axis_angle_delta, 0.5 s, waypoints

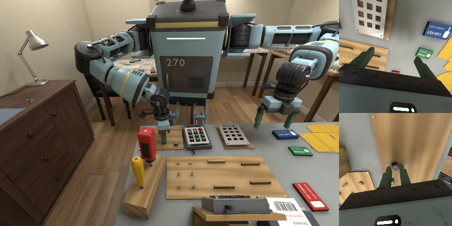R 374 -72 28, -1 1 -100, -94 -34 0, 21. L 345 370 127, 1 -1 -100, -17 99 -1, 110. Base. Camera 901 62 510, -83 -16 -53, -17 98 -3

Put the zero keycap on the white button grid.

right position: 0.0 0.0 -0.7; rotation: 0.14 -0.17 0.98 0.2; gripper: 1.0
left position: 0.0 0.0 0.0
